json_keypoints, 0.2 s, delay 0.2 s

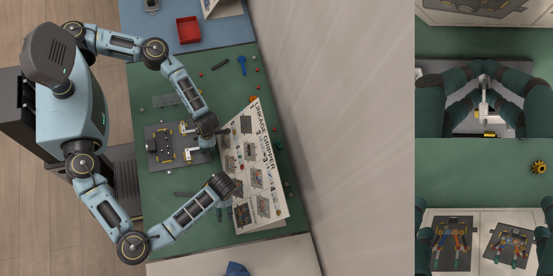R 471 -353 111, 0 0 -100, 0 100 0, 112, tips 19 -66 131, 19 66 131, -19 66 131, -19 -66 131. L 458 -110 42, -4 2 -100, 0 -100 -2, 0, tips 19 5 129, 19 -5 130, -19 -7 131, -19 7 131. Base. Camera 396 -600 1371, 5 36 -93, 98 -18 -2
{"right": {"points": [471.5, -353.0, 230.5, 471.3, -418.8, 110.5, 471.3, -287.1, 110.5], "thumb": [18.6, -65.9, 131.1], "index": [18.6, 65.7, 131.2], "middle": [-18.6, 65.7, 131.2], "ring": [-18.6, -65.7, 131.2]}, "left": {"points": [462.3, -112.3, 161.6, 457.7, -120.3, 41.6, 457.6, -100.3, 41.9], "thumb": [18.6, 4.7, 129.1], "index": [18.6, -4.9, 129.6], "middle": [-18.6, -6.7, 130.7], "ring": [-18.6, 6.9, 130.7]}, "base": [0.0, 0.0, 0.000]}

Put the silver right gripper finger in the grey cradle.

{"right": {"points": [471.6, -352.8, 230.6, 471.2, -418.7, 110.6, 471.2, -287.0, 110.6]}, "left": {"points": [462.8, -112.1, 154.7, 458.1, -120.1, 34.6, 458.1, -100.1, 34.9], "thumb": [18.6, -13.9, 117.5], "index": [18.6, 24.1, 108.6], "middle": [-18.6, 26.2, 107.0], "ring": [-18.6, -26.1, 107.0]}}
